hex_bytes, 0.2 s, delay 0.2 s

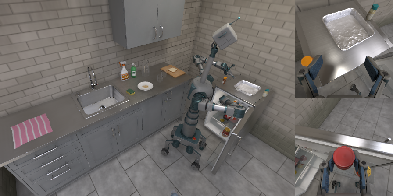R 933 1168 1196, 66 65 -37, -47 -1 -88, 42. L 1070 1028 1736, 73 68 4, 13 -8 -99, 96. Base. Camera 1331, 0 62 78, 100 0 0

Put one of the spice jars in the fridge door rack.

71F7C18FA8007F5814AA46F460D81F8E97EA777000800800800
